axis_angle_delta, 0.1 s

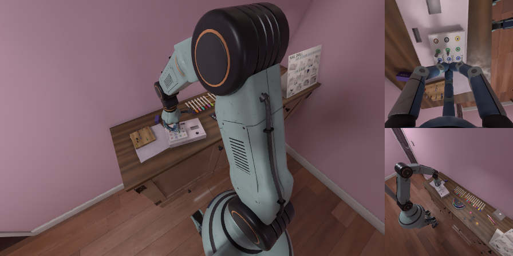R 451 32 102, 1 0 -100, -66 75 -1, 1, tips 0 -9 146, 8 4 146, -6 4 146. Base. Head -31 52. Camera 36 171 645, 53 -32 -78, -52 -85 0

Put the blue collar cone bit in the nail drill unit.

position: 0.0 0.0 -0.6; gripper: 0.0; thumb: 0.0 0.8 -0.4; index: -1.0 -0.6 -0.6; middle: 1.0 -0.6 -0.6
base: 0.0 0.0 0.0
